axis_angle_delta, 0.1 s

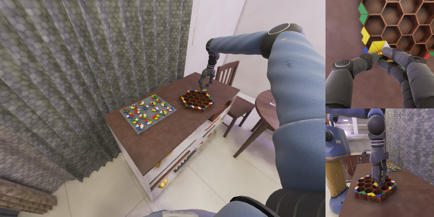R 961 -550 107, -2 6 -100, 6 100 6, 1, tips 0 -13 175, 15 13 178, -15 7 175. Base. Head -10 42. Camera 140 -22 661, 73 -13 -67, -17 -98 0

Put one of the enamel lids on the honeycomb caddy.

position: 0.1 -0.9 -0.6; rotation: -0.97 -0.24 -0.06 0.4; gripper: 0.0; thumb: 0.0 0.4 -0.1; index: 0.0 -0.7 -0.2; middle: 0.0 0.0 0.0
base: 0.0 0.0 0.0
